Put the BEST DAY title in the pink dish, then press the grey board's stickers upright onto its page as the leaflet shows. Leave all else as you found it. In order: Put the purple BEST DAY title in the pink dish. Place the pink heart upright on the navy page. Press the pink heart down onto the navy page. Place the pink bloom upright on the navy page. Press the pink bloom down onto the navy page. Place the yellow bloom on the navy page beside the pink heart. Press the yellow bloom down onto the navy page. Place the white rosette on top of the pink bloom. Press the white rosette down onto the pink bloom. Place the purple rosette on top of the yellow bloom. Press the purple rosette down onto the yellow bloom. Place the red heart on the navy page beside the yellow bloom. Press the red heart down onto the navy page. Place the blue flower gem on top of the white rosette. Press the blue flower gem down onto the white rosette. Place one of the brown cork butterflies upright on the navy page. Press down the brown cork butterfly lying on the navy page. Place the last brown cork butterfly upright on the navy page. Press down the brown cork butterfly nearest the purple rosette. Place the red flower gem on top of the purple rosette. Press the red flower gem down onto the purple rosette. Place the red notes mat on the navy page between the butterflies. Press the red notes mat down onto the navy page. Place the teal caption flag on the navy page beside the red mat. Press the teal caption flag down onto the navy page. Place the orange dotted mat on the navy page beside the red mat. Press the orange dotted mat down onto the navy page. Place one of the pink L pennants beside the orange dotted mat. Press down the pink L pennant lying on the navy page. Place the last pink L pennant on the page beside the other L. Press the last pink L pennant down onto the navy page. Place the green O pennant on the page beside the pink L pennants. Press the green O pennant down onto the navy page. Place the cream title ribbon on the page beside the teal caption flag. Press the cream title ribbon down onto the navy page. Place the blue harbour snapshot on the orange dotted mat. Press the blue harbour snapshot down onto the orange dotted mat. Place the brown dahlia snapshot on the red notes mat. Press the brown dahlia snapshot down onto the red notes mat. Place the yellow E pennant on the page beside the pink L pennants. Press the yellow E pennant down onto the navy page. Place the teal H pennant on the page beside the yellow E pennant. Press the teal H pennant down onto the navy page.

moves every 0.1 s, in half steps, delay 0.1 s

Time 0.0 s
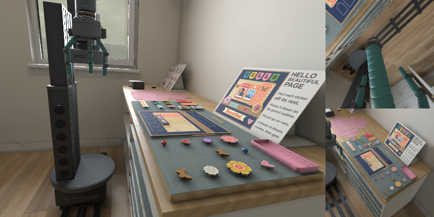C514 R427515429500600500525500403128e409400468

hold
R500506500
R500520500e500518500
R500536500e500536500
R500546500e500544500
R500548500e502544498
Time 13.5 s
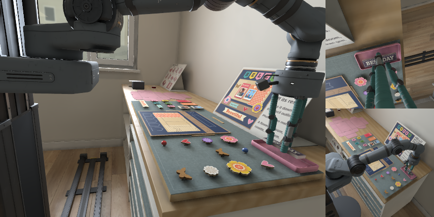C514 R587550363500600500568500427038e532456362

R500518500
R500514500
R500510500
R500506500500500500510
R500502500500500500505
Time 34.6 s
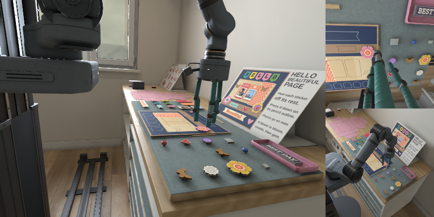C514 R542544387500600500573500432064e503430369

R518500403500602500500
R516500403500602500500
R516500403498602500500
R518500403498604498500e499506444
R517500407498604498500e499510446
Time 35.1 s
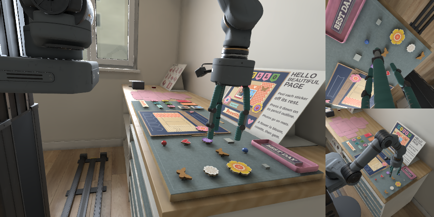C514 R546544363499600501494501400071e504430355

R515500413500602500500e500510448
R512508432500602498500
R508516455498598498500
R505518477498580500500
R503518492498556500500
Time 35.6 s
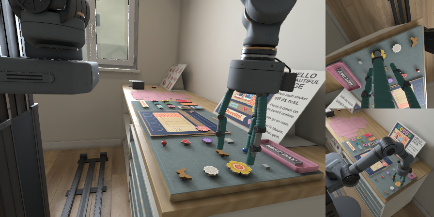C514 R549546343500600501413501450071e505433343

R500512498498530498500
hold
hold
hold
R502510500500498500492
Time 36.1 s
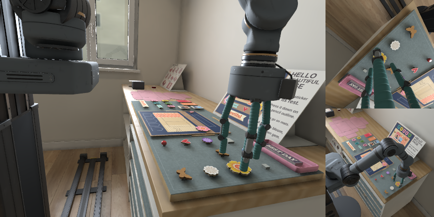C514 R549548342501600500403501475071e506434343

R502520500500498502500
R502522500
R502516500
R498510500
R500504500
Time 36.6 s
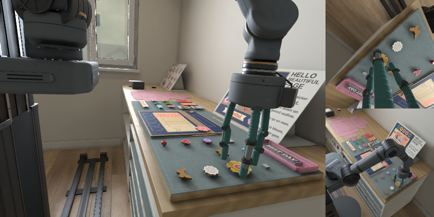C514 R550552341500600500403500474063e509437343

R500502500
hold
hold
R500500500500500500483
hold
hold
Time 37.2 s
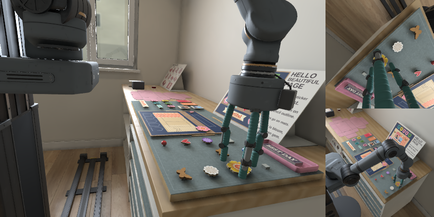C514 R550553341500600500403500474061e509437343

hold
hold
hold
R500500500500500500495
hold
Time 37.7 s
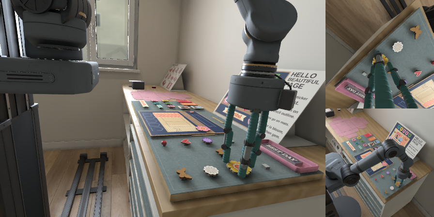C514 R550553341500600500403500474050e509437343

hold
hold
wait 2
R500488500
R500474502500498500500
R497462510500482500500
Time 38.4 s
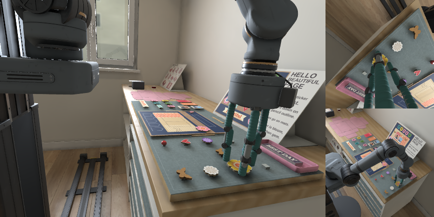C514 R550550342500600500404500474050e508435343

R493458527500464500500
R486470562500442500500
R478486597500426502500
R476496616500420502500e492492565
R475500620500418502500e490498568
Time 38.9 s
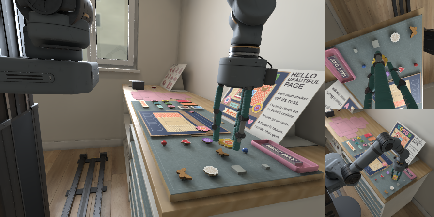C514 R546544358500600500428500431050e504430351

R472500618502418502500
R473500620502420502500
R475500622502420500500
R473502620502418500500
R473500620502418502500
